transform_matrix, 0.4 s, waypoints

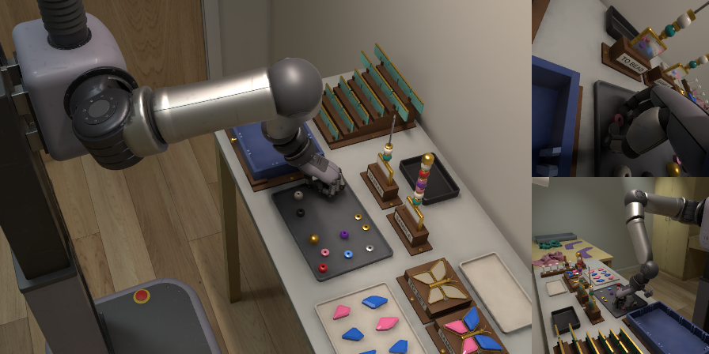R 469 -128 3, 0 0 -100, 77 -64 0, 6, tips 15 26 91, 15 52 92, 6 36 62, -8 34 55. Base. Camera -2 -937 1088, 26 61 -75, 92 -39 0
matrix: 0.643 0.766 0.001 0.469 0.766 -0.643 -0.002 -0.128 -0.001 0.002 -1.000 0.003; gripper: 0.006; thumb: 0.015 0.026 0.091; index: 0.015 0.052 0.092; middle: 0.006 0.036 0.062; ring: -0.008 0.034 0.055
base: 0.000 0.000 0.000

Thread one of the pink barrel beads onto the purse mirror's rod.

gripper: 0.000; thumb: 0.015 0.029 0.088; index: 0.016 0.047 0.090; middle: 0.006 0.036 0.059; ring: -0.008 0.034 0.053
